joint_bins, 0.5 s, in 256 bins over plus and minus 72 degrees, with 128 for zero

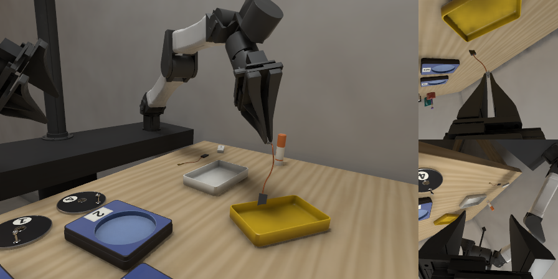R joints 14 -38 140 37 45 4, 227 -134 181, 28 79 -54, -56 59 58, 75. L joints 23 59 26 49 82 -24, 640 45 163, 61 -41 -68, 69 69 21, 6. Camera 817 -377 269, -56 79 -25, 81 59 5

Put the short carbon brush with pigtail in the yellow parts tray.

128 128 128 128 128 128 255 125 133 142 116 126 123 0
